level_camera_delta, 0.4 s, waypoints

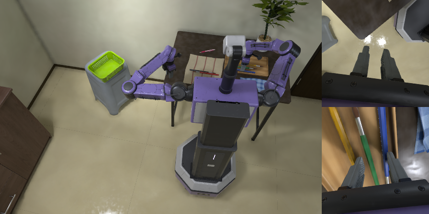R 558 1408 1259, 0 100 0, -23 0 -97, 48. L 8 1305 1113, 0 100 0, 47 0 -88, 27. Base. Camera 2186, -3 84 54, 100 4 0

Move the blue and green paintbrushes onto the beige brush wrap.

R500509501500501500499 L501501501500500500500 B500500500
